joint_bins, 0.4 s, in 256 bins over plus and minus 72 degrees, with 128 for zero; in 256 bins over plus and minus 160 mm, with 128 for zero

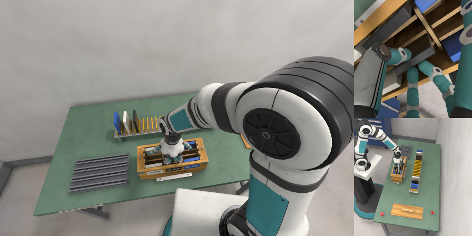R joints -42 12 133 4 35 -157, 328 255 126, -4 1 -100, -96 -28 4, 18, tips 0 -18 145, 93 -31 143, 11 12 145, -10 13 145, -101 -33 139. Torso joints 667. Base. Camera 16 197 826, 61 7 -79, 12 -99 0

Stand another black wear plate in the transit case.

126 128 129 123 126 130 14 128 132 128 128 128 128 125 124 128 130 125 128 128 128 128 128 128 128 128
